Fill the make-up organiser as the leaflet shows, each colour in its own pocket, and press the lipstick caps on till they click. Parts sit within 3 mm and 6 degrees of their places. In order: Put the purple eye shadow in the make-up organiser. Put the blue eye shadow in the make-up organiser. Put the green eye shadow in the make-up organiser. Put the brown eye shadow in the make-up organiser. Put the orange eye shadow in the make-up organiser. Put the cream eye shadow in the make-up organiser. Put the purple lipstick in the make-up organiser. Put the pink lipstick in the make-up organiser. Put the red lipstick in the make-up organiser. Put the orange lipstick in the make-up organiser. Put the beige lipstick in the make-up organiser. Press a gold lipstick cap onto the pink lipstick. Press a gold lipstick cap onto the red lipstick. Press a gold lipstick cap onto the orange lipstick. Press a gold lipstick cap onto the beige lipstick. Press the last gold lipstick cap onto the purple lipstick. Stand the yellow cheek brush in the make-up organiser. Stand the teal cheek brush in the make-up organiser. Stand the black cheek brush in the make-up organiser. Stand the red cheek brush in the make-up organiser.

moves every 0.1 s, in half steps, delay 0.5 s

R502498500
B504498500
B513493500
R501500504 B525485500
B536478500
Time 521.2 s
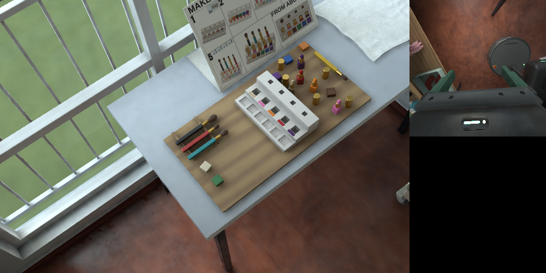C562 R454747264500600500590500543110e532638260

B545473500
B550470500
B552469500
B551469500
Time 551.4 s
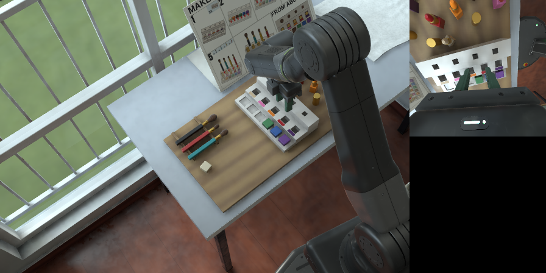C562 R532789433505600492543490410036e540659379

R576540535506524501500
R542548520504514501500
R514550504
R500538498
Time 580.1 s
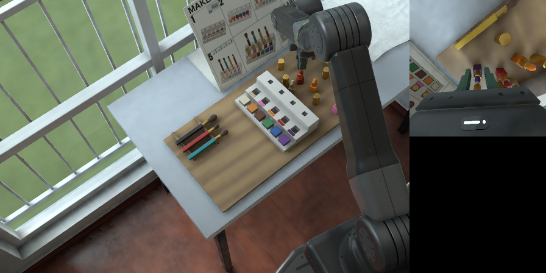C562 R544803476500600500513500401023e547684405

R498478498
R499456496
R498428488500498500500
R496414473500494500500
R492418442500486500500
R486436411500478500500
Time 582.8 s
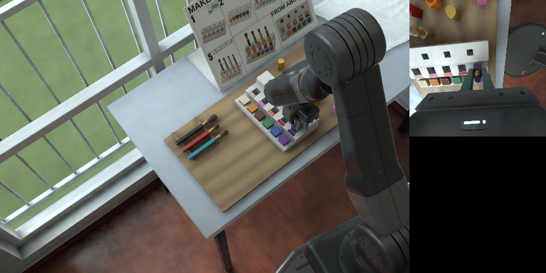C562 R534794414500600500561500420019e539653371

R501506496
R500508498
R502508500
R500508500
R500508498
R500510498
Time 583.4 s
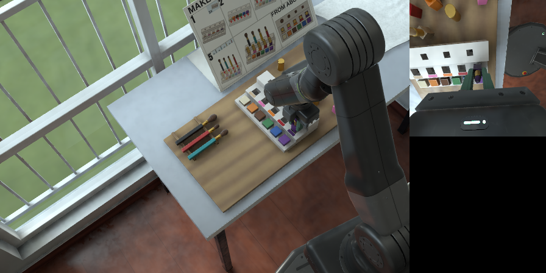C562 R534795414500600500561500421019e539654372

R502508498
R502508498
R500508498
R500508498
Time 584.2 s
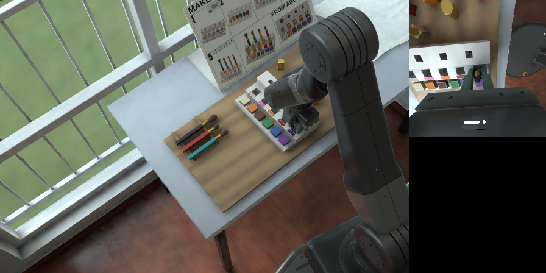C562 R534799414499600500561500421019e538657375

R500500498502500500510
R500500498502500500506
hold
hold
hold
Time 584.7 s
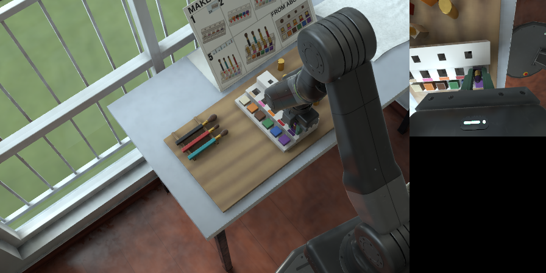C562 R534800414499600500561500421019e537657376

hold
hold
hold
R502482500
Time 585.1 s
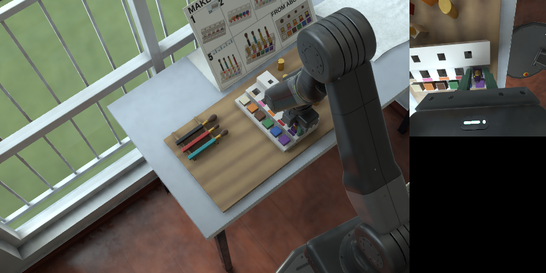C562 R534800414499600501561501421028e537657375

R504464501
R515444506500502500500
R530432514500502500505
R553436528
R573452539498502500500
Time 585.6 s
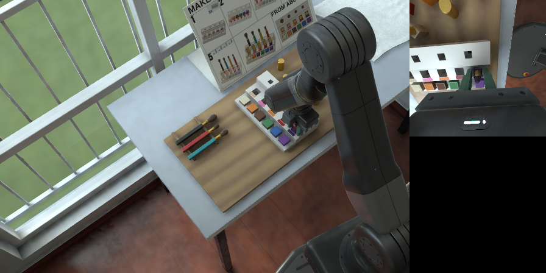C562 R534799414499600501561501421025e538656375

R586472548
R590486551
R584500546500502498500
R575510539
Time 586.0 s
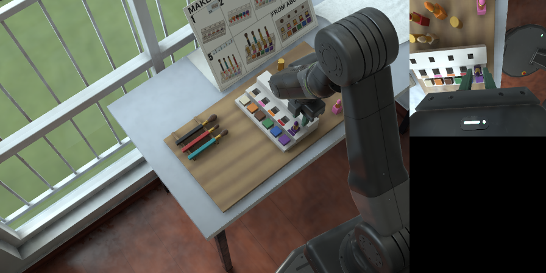C562 R540786418499600501561501421025e546649368

R557520528
R536524519
R515524508
R504518501
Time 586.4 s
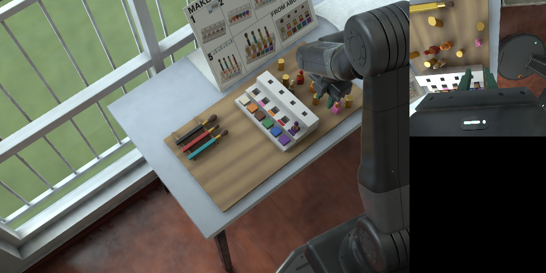C562 R558782428499600500560500420030e557650373

R500510498
R500504498
hold
hold
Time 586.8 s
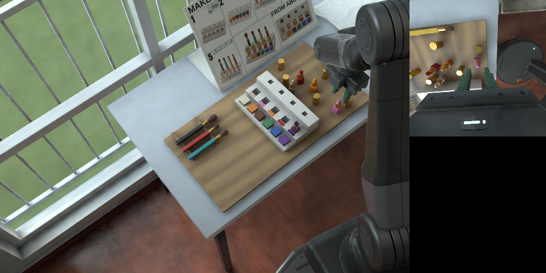C562 R567787433499600500559500419030e560653379

hold
hold
R496524497
R495546495500498500500
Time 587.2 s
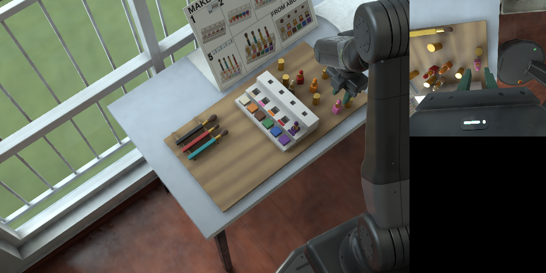C562 R567789433500600500559500419030e560654380

R497552495
R500542498
R500532498
R500524498
R500514498
R500506498
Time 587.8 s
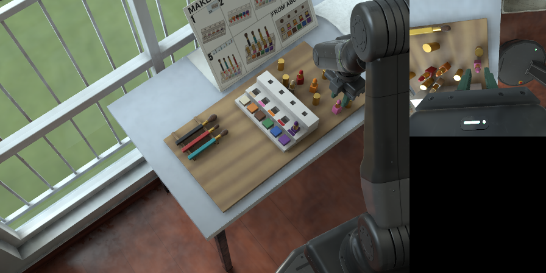C562 R566795432500600500560500420030e559659385

hold
hold
R498498498500500500470
hold
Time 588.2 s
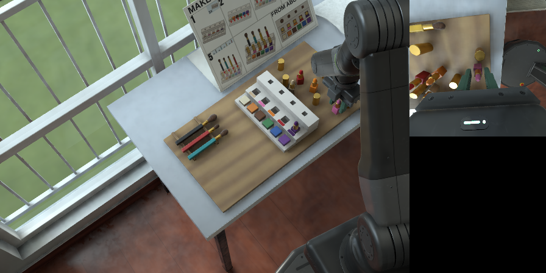C562 R567802432500600500560500420030e558662389

hold
hold
hold
hold
R500482498
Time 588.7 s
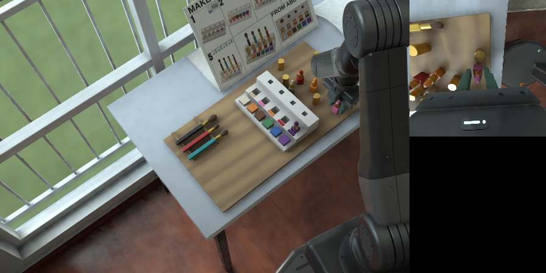C562 R566803432500600500560500420028e558662389

R494464499
R471446502
R445440506
R420446511
R405458513500498500500
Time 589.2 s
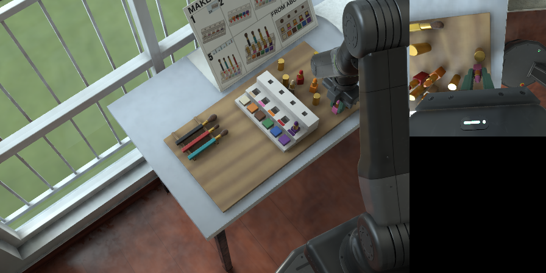C562 R566803432500600500560500420019e558662389

R397472514
R393480513
R393490515
R393494515
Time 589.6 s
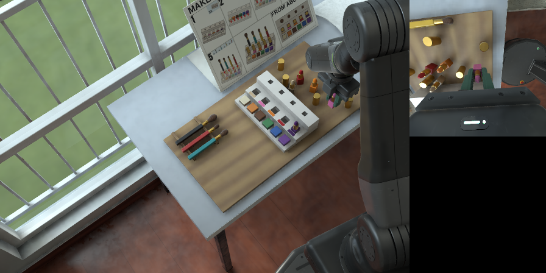C562 R558791434500600500560500420019e553656381

R399504514
R411512512
R442524508
R473532502
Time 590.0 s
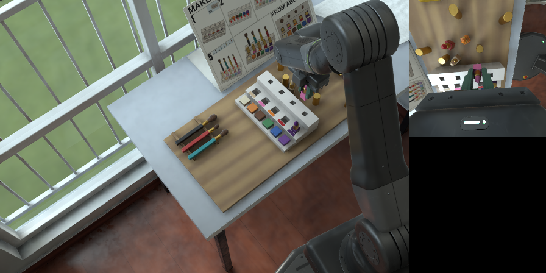C562 R536786437500600500561500421019e543657378

R494530499
R500520500
R502512498
R502506498
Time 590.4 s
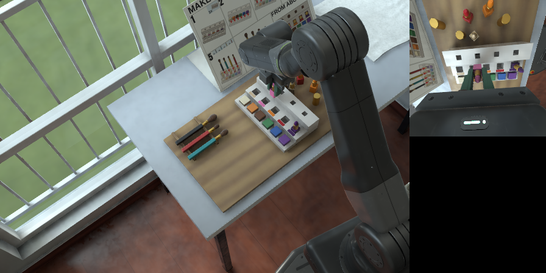C562 R516788440500600500561499421019e533662380

hold
hold
hold
R498500498
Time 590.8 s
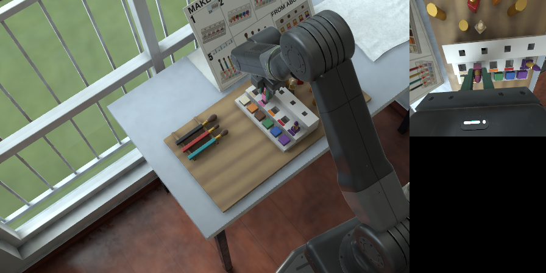C562 R514794441500600500561500421019e531665382

R499502496502498498500
R499506496
R498508498
R500510498
R500510498
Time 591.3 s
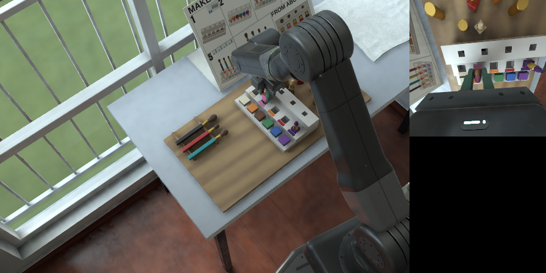C562 R514794441500600500561500421019e531665382

R500510498
R500508500
R502508500
R502510498
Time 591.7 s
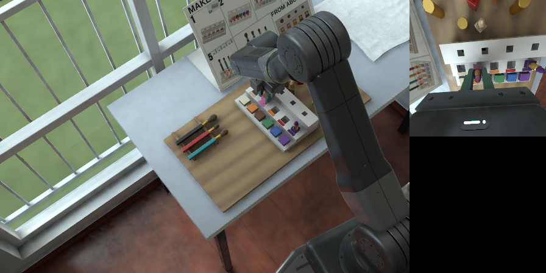C562 R513796440501600501561500421019e530666383

R500508498
hold
hold
hold
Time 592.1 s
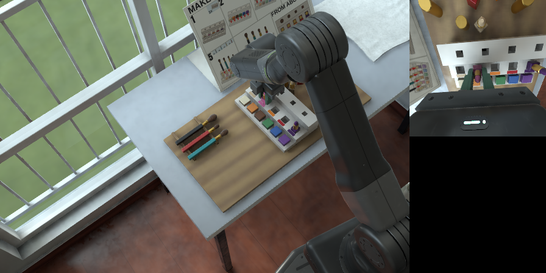C562 R513798440501600501561500421019e529668384

R502498498500500500510
R502498498500500500506
hold
hold
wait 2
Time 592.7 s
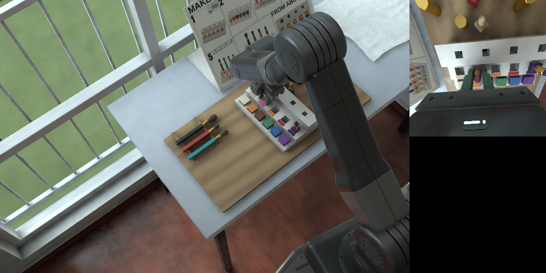C562 R513800440501600501561500421019e529668384

hold
hold
R500478498
R504456501500502500505
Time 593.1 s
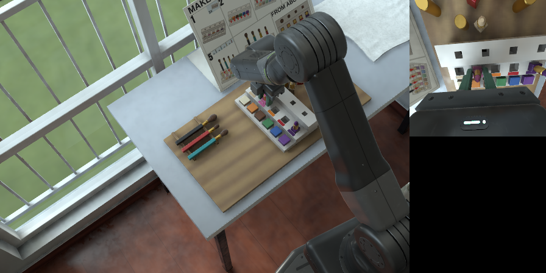C562 R514800440501600501561500421025e529668384

R522432515500514500500
R544424532500526500500
R570438550500540502500
R586462561500552502500
R594486566500554500500
R586502561500550500500
